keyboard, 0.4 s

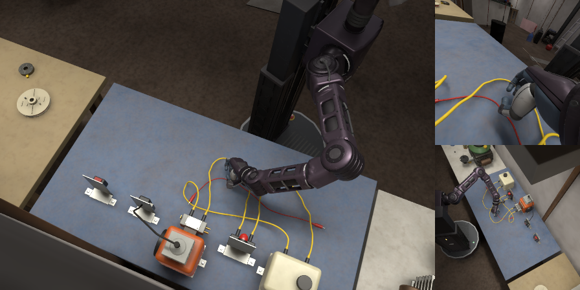R 56 1155 420, -39 92 -4, -12 0 99, 6, tips 15 26 90, 15 52 91, 6 36 61, -9 34 55, -18 33 49. Base. Camera 1197, 2 91 42, 100 -2 0

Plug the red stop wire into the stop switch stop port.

> a23 f35 s3 k1 e1 j4 x3 index 0 -1 0
